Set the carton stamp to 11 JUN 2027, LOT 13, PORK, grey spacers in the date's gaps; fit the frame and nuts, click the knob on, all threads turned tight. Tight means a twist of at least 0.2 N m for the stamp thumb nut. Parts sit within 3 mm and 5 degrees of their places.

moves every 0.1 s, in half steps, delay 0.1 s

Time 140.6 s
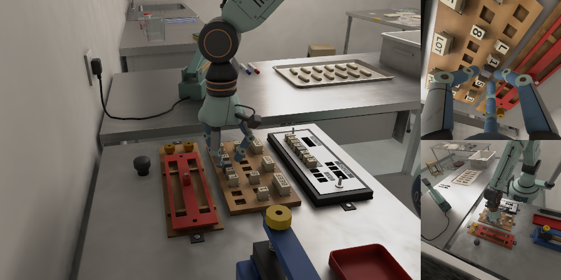C528 R500596411499600500402499482026t500467646i513508646m487508646e566477400

R500514500
R500508500
hold
R502502501
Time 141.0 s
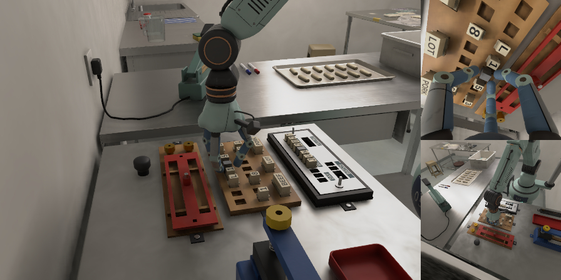C528 R500598411499600500402499482026t500467646i513508646m487508646e565478400

hold
R500500500
Rt500504501i497498500m503498500
Rt500503502i495497498m505497499
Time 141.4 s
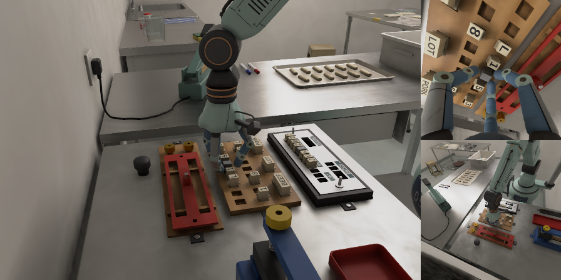C528 R500598411499600500402499482025t500468647i513507646m487508646e565478400

Rt500503501i494497497m505496498
Rt500504501i494497497m505496497
Rt500506500i495497498m505496497
Rt500506500i496497498m505497498
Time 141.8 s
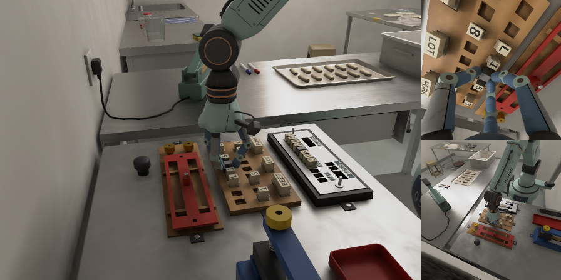C528 R500598411499600500402499482014t500472648i507504644m492504644e565478400

Rt500506500i495497498
Rt500507500m505497498
Rt500508498i495496497m506497497
Rt500507498i494495496
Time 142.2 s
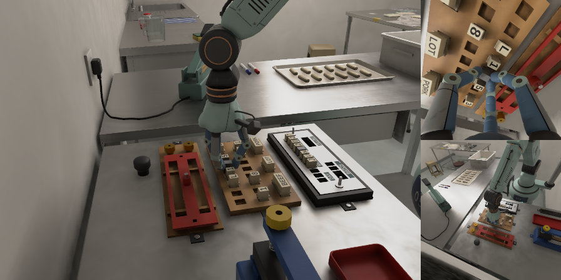C528 R500598411499600500402499482012t500474650i506504644m493504645e565478400

Rm506496496
hold
hold
R500486500
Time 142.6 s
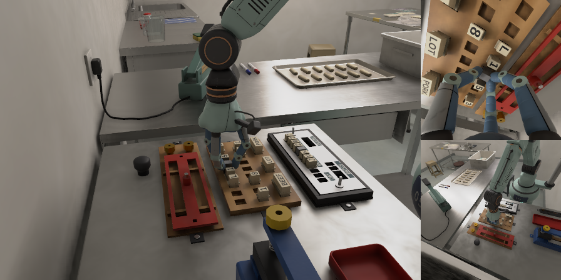C528 R500598411499600500402499482011t500474650i506504644m493504644e565478400

R500470500
R503452499500500500500
R510442500
R528448498501500498500
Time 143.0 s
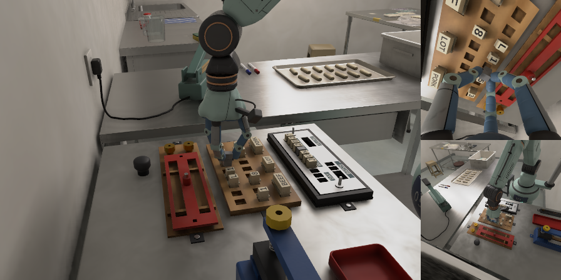C528 R501589411499600500402499482011t500474650i506504644m494504644e570473399

R553464493
R578482488501500496500
R598492487500500493500
R611498486500500493500
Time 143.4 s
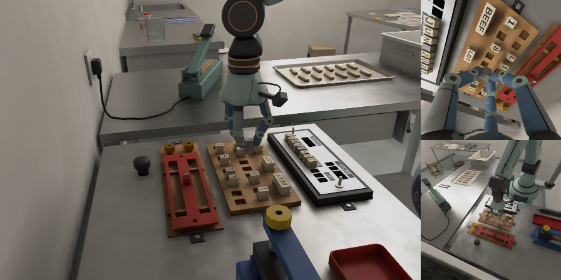C528 R517584409502600501402502482011t500474650i506504644m494504644e581464397

R613500487502500494500
R607502486502500494500
R597504486
R571512492501500496500
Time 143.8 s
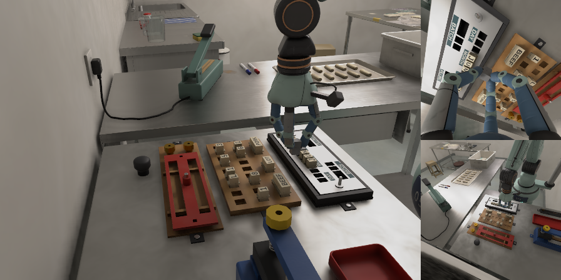C528 R540584405504600502402505482011t500474650i506504644m494504644e595457395

R544520496
R518520498
R504516498499500497500
R500512500
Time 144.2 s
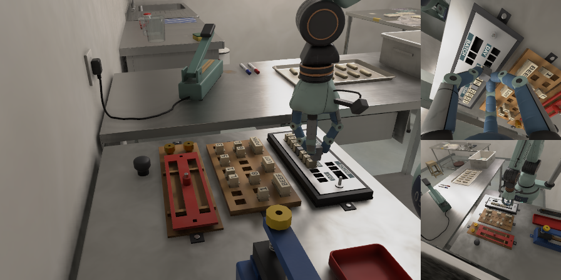C528 R546588405506600502402506482011t500474650i506504644m494504644e596456395

R500508500
hold
hold
hold
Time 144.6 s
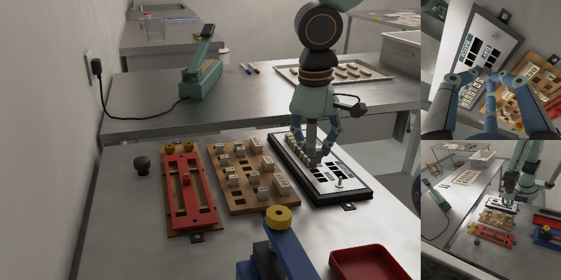C528 R546589405507600502402507482011t500474650i506504644m494504644e594457395

R498508499501498498500
R499516497
R499518497501498498500
R500518500
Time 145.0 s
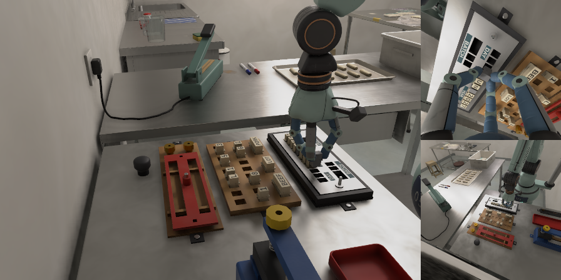C528 R546591404507600502402508481011t500474650i506504644m494504644e592458395

R502516501
R502514501
R500514500
R500514500
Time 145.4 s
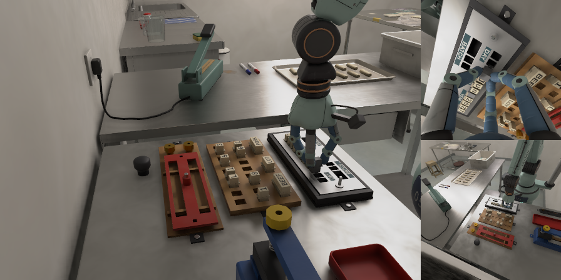C528 R546595404508600503402508481011t500474650i506504644m494504644e589460396

R500514500
R500514500
hold
hold
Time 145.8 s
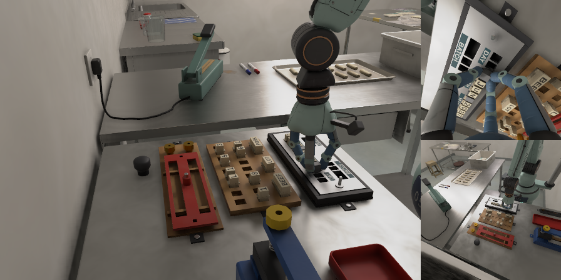C528 R546598404508600503402508481011t500474650i506504644m494504644e587461396

hold
Rt500496499i503502500m495503502
hold
Rm495503502
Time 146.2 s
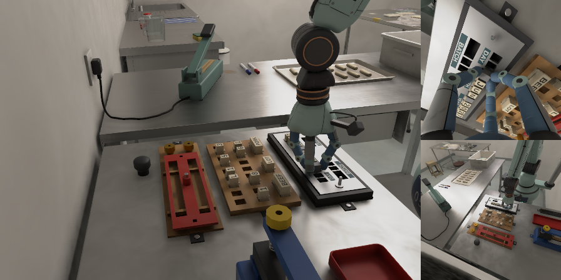C528 R546598404508600503402508481014t500472649i507504644m492505645e586461396

Rt500495499i503501500m495503502
Rt500495499i505503502
Rt500497498
Rt500500499i503502502
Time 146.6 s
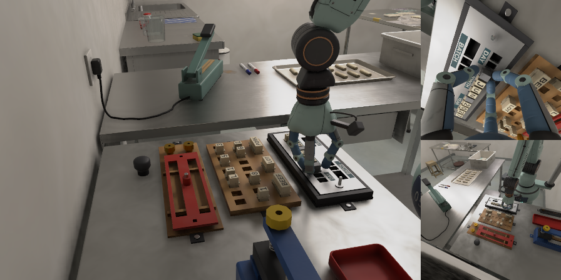C528 R546598404508600503402508481026t500466648i512507645m486508647e587461396

hold
Rt500501500
hold
Rm501500500
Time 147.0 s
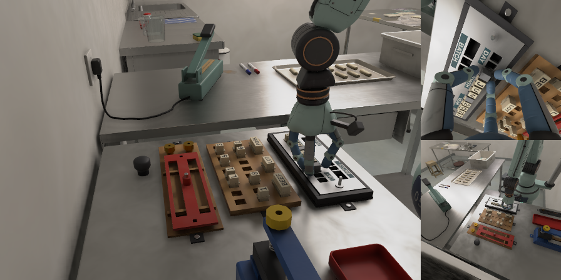C528 R546598404508600503402508481027t500467647i513508646m486508647e587461396

hold
R500498500
R500486500
R498474499
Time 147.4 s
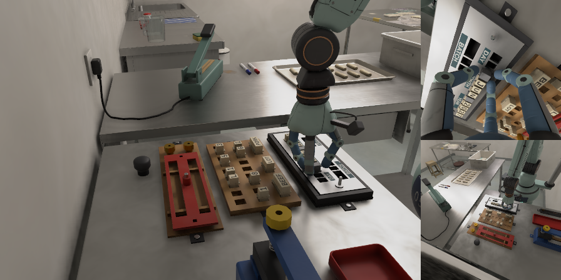C528 R546597404508600503402508481026t500467647i513508646m487508647e587461396

R488472492
R475476483501500503500
R453484470499500504500
R433492457498502506500
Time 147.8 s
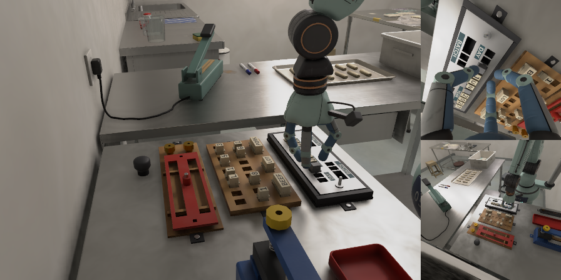C528 R542591402506600503402507481026t500467647i513508646m487508647e590459395

R420498448498502506500
R415502444497500508500
R421506449495500507500
R431510455497502505500
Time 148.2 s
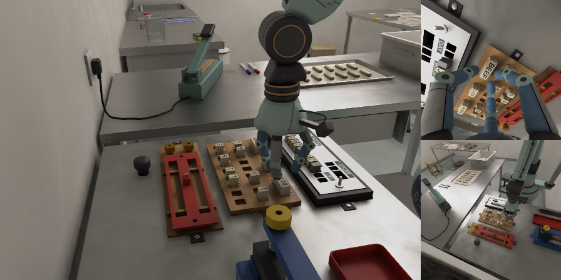C528 R523591389502600501402502482026t500467647i513508646m487508647e581464390

R454520468499502504500
R475528483499500504500
R492526494
R497518501
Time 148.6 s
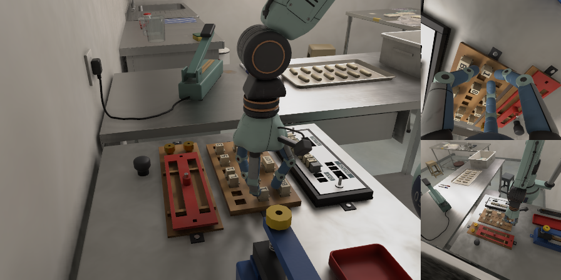C528 R516596385500600501402500482026t500467647i513508646m487508647e574469388

R500514500
R500508500
R500504500
hold
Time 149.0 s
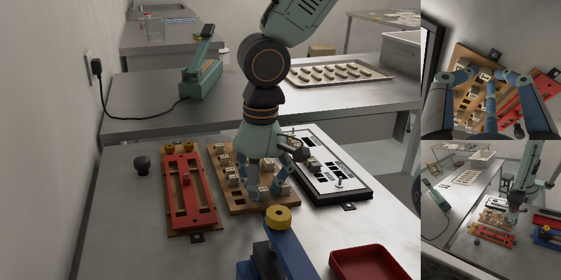C528 R516598385499600501402499482026t500467647i513508646m487508647e573470388

hold
hold
Rt500503502i495497498m506496497
hold
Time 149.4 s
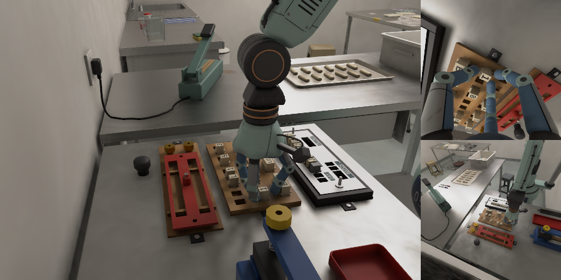C528 R516598385499600500402499482026t500468647i513508646m487508647e573470388

Rt500504501i495497498m506496497
Rt500507500i495497499m505497498
Rt500507499i495497498m505497497
Rt500508499i495497498m505497497
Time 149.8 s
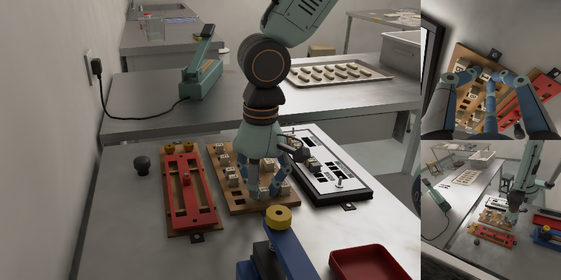C528 R516598385499600500402499482014t500472649i508505645m493504644e573470388

Rt500509498i495496497m505496497
Ri495496497m505496497
Rm505495497
Rt500507498m505495496
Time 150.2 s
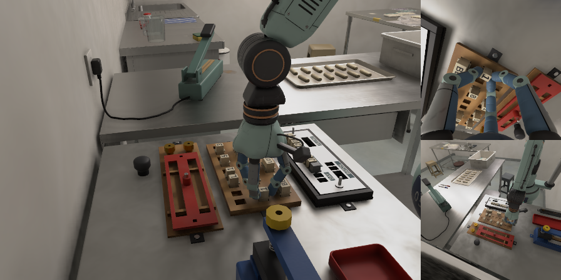C528 R516598385499600500402499482012t500474649i508505645m494504644e573470388

Rm505494496
hold
R500498500
R500486500
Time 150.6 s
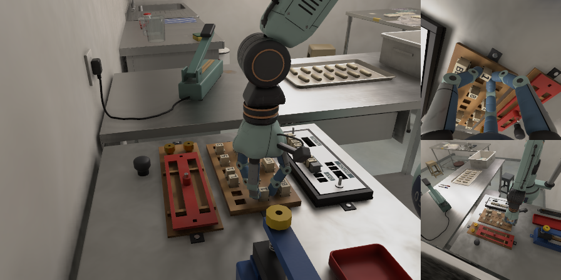C528 R516598385499600500402500482012t500474649i508505645m494504644e573470388

R500470500m505497498
R502452501m505497497
R509442504
R527448514499500497500m506496496
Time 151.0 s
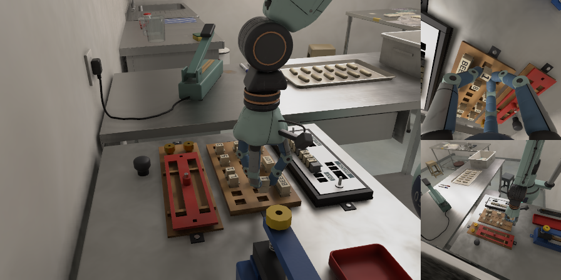C528 R517589385499600501402499482011t500474649i507504645m494504644e580465389

R549464524501500496500m506495496
R572482537502500494500
R589494546502500494500
R594500547502500494500
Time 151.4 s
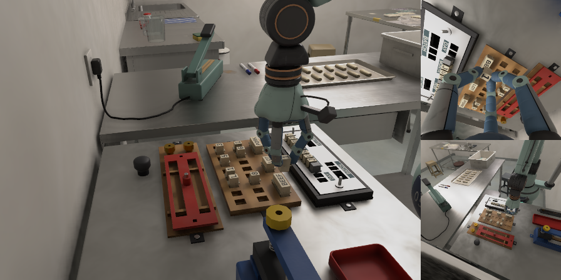C528 R529584391502600501402502482011t500474649i507504645m495504644e588460391

R589504544502500494500
R567514533502500494500
R540520520
R516520508
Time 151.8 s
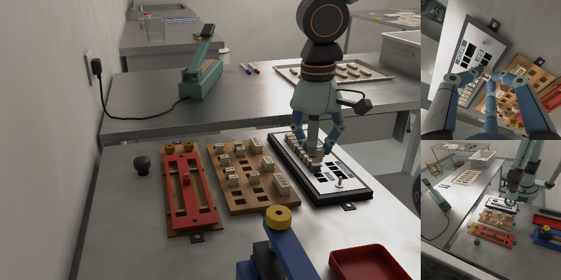C528 R546586400505600502402505482011t500474649i507504645m495504644e597456393

R505516503
R500510500
R500506500
R500504500
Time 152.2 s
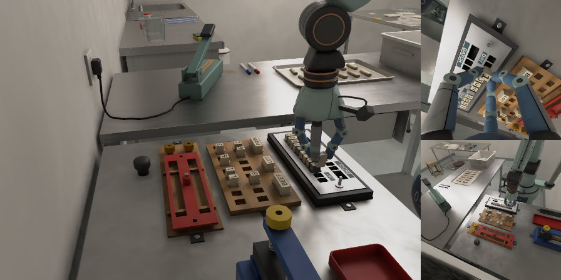C528 R547589400506600502402506482011t500474649i507504645m495504644e596457394

hold
hold
hold
R500508500495498497500
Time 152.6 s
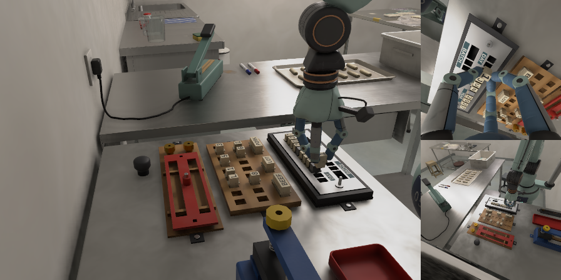C528 R547589400506600502402506482011t500474649i507504645m495504644e595457394

R499516502491496496500
R498520503491496499500
R501518503
R502516501500500500500
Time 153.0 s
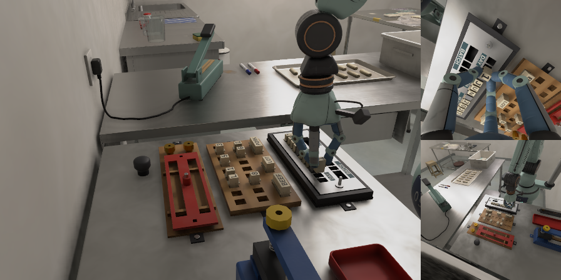C528 R547592401508600497402507479011t500474649i507504645m495504644e592458395

R501514498
R498514499
R500514500
R500514500
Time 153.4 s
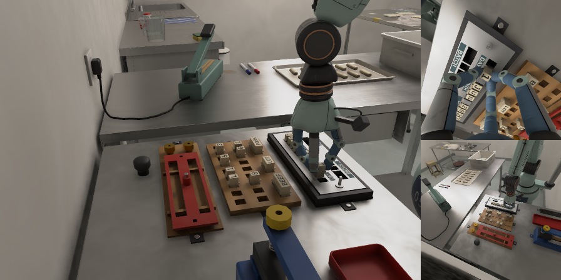C528 R547596400508600497402507480011t500474649i507504645m495504644e588460396

R500512500
R500508500
hold
hold
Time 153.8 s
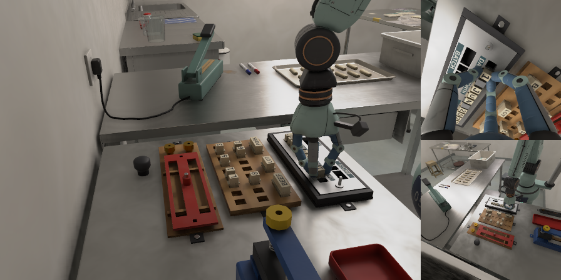C528 R547598401508600497402507480011t500474649i507504645m495504644e587461396

hold
Rt500496499i505503502m497502500
hold
Ri505503502
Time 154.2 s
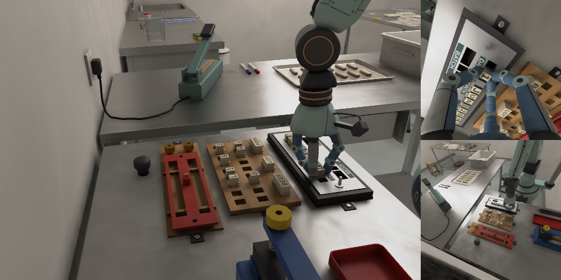C528 R547598400508600497402507480016t500471649i510506646m493505644e587461396

Rt500495499i503502501m497502500
Rt500494499m495502501
Rt500497499m495502502
Rt500500499
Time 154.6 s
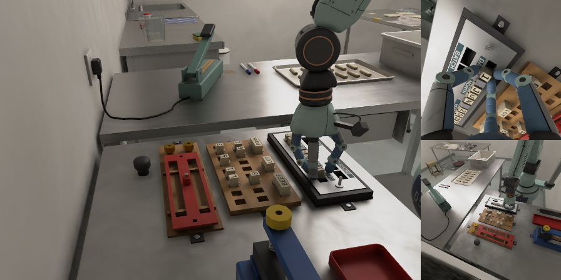C528 R547598400508600497402507480026t500466647i513508647m488507644e587461396

hold
Rm499500502
Rt500501500m500500501
hold
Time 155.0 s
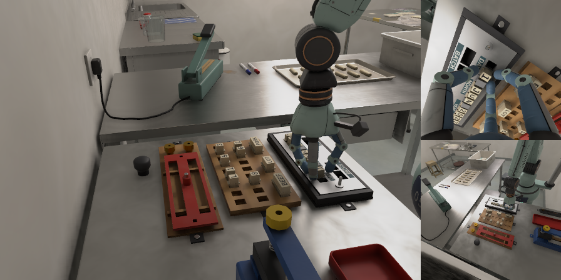C528 R547598400508600497402507480026t500467647i513508647m487508646e587461396

hold
R500486500
R498474499
R490470500
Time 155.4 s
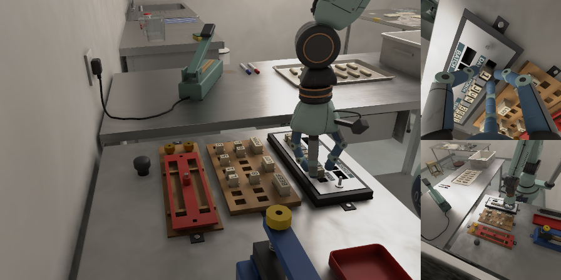C528 R547596400507600497402507480025t500468647i513508647m487507646e588460396

R472474502
R446484504501500503500
R425492504502502504500
R409498506502502504500
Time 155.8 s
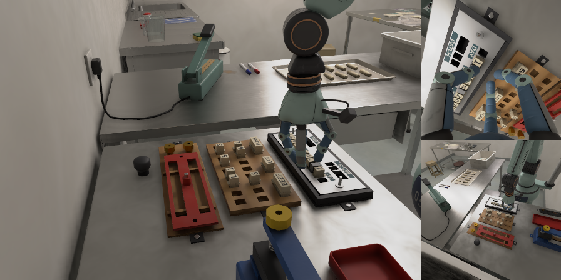C528 R538591401506600497402506480025t500468647i513508647m487507646e589460395

R401500507503502507500
R396502507503502507500
R399502506503502507500
R409506506503500507500
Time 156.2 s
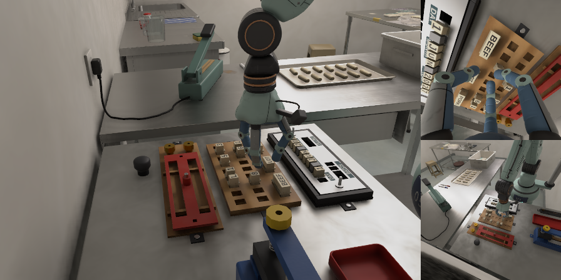C528 R517591403503600499402503482025t500468647i513508647m487507646e578466396

R422510505501500506500
R447520503
R473526501501500503500
R490524500
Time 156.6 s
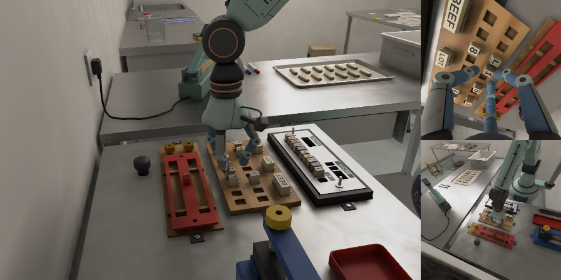C528 R502594404501600500402501482025t500468647i513508647m487507646e568474397

R497520501
R500514500
R500508500
R500504500
